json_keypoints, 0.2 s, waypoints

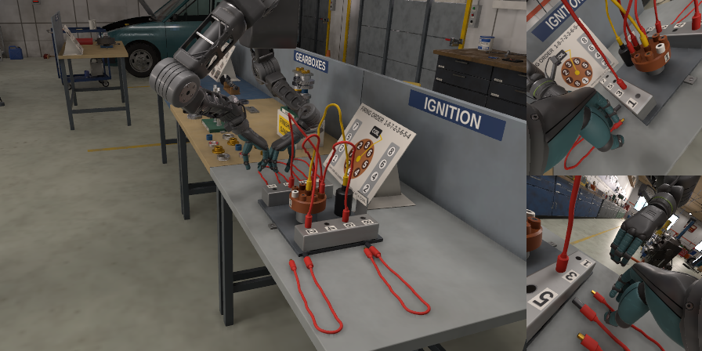R -68 19 881, 7 12 -99, 94 32 10, 28, tips 15 25 125, 21 68 125, 4 68 125, -12 69 122. L 35 89 919, 9 -5 -99, 100 0 9, 25, tips 15 -27 124, 21 -67 125, 4 -67 126, -12 -67 121. Base. Camera 101 1534 1500, -6 -92 -39, -100 6 2
{"right": {"points": [-77.0, 5.3, 999.9, -91.1, 11.5, 878.4, -45.8, 26.7, 883.5], "thumb": [14.9, 25.0, 124.6], "index": [21.5, 68.2, 125.3], "middle": [3.6, 68.1, 125.4], "ring": [-12.3, 68.7, 121.7]}, "left": {"points": [24.2, 95.1, 1038.0, 57.0, 89.4, 920.5, 12.6, 89.5, 916.6], "thumb": [14.9, -27.3, 124.5], "index": [21.2, -66.8, 125.3], "middle": [4.2, -66.7, 125.6], "ring": [-12.5, -67.1, 121.2]}, "base": [0.0, 0.0, 0.000]}

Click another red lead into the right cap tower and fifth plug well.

{"right": {"points": [-115.1, 11.2, 989.2, -137.1, 20.2, 869.1, -89.7, 28.5, 870.7], "thumb": [15.0, 24.9, 124.6], "index": [21.8, 67.9, 124.8]}, "left": {"points": [-4.8, 69.5, 1001.2, 21.8, 79.2, 882.5, -22.4, 76.5, 880.6], "thumb": [14.8, -27.3, 124.5], "index": [21.2, -66.4, 125.6]}}
